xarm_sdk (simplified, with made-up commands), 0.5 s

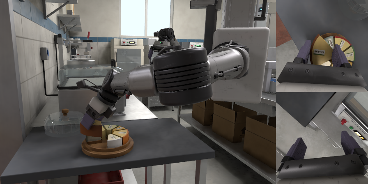R 375 -273 1206, 20 54 -82, 98 -17 12, 94. L 496 343 1001, 57 -6 -82, -11 -99 -1, 57. Base. Camera 150 990 1249, 26 -95 -20, -96 -27 1
right.set_servo_cartesian([374.6, -272.7, 1205.9, 171.6, -34.1, 84.8])
right.set_gripper_position(850)
left.set_servo_cartesian([495.8, 343.2, 1001.0, -179.6, -35.0, -6.4])
left.set_gripper_position(518)
base.move(0.0, 0.0, 0.0)

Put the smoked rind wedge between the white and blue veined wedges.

right.set_servo_cartesian([375.0, -272.7, 1206.3, 171.6, -34.1, 84.8])
left.set_servo_cartesian([480.8, 335.3, 995.8, -179.6, -35.0, -16.2])
left.set_gripper_position(496)
base.move(-0.2, -0.1, 0.0)
